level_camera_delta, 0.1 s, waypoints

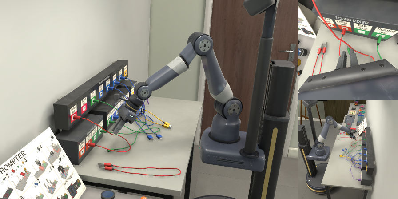R -134 656 1385, -54 82 -18, -32 0 95, 13. Base. Camera 758, 1 34 94, 100 -3 0

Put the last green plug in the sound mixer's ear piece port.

R492527493500503500500 B500500500
